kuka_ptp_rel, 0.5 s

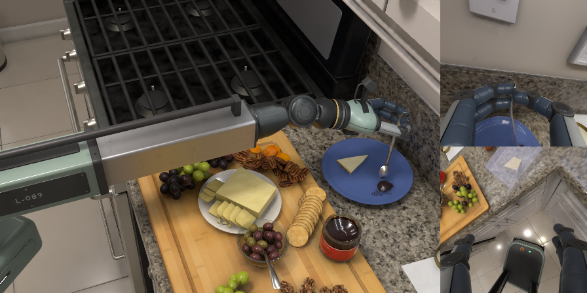R joints -12 117 28 16 -96 92, 510 -7 1100, 28 34 -90, 28 -92 -26, 126, tips 0 -75 146, 12 74 147, -12 74 147. L joints 45 90 262 39 -17 59, 727 789 1066, 81 55 -23, 58 -80 16, 0, tips 0 6 128, 12 -6 130, -12 -9 129. Torso joints 608. Camera 717 -99 1788, -30 64 -71, 90 43 1

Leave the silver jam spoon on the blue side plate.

L: PTP_REL {A1 -0.75, A2 0.99, A3 0.6, A4 7.13, A5 -5.87, A6 -25.24}
